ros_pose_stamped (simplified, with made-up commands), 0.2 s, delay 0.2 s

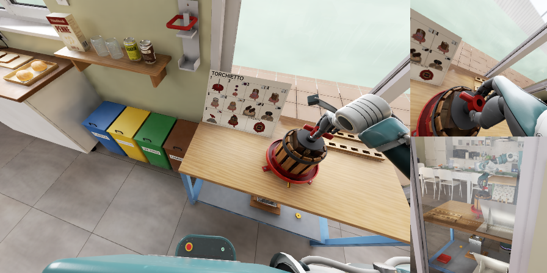R 501 -394 280, 3 0 -100, 82 -57 2, 32, tips 16 23 124, 23 69 126, 4 70 125, -12 62 122, -28 64 110. Base. Camera 124 0 742, 58 4 -81, 6 -100 0
pose: {position: {x: 0.5009, y: -0.3937, z: 0.2802}, orientation: {x: 0.885, y: 0.466, z: 0.013, w: 0.004}}
gripper: {position: 0.0317}
thumb: {thumb_x: 0.0157, thumb_y: 0.0229, thumb_z: 0.1243}
index: {index_x: 0.0226, index_y: 0.0694, index_z: 0.1260}
middle: {middle_x: 0.0045, middle_y: 0.0698, middle_z: 0.1254}
ring: {ring_x: -0.0122, ring_y: 0.0618, ring_z: 0.1219}
little: {little_x: -0.0277, little_y: 0.0642, little_z: 0.1095}
base: {forward: 0.0000, left: 0.0000, turn_left: 0.000}

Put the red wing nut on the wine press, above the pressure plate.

pose: {position: {x: 0.5008, y: -0.3936, z: 0.2831}, orientation: {x: 0.885, y: 0.466, z: 0.012, w: 0.003}}
gripper: {position: 0.0496}
thumb: {thumb_x: 0.0148, thumb_y: 0.0119, thumb_z: 0.1233}
index: {index_x: 0.0216, index_y: 0.0796, index_z: 0.1250}
middle: {middle_x: 0.0045, middle_y: 0.0809, middle_z: 0.1254}
ring: {ring_x: -0.0122, ring_y: 0.0778, ring_z: 0.1219}
little: {little_x: -0.0277, little_y: 0.0812, little_z: 0.1095}
